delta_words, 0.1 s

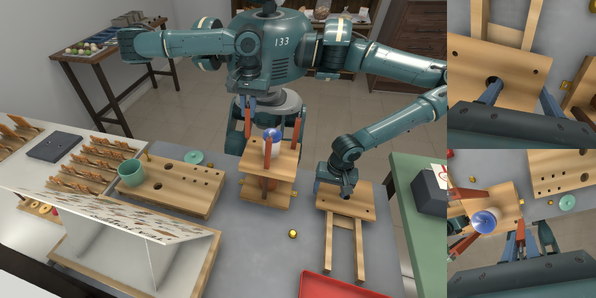R 45 403 573, 0 100 0, -94 0 34, 15. L 304 661 448, 0 100 0, -94 0 34, 72. Base. Camera 1418, -5 69 72, 100 7 0

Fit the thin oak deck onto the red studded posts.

R right 17 down 1 near 1 tipaway 0 close 8 L right 0 close 12 B500500500
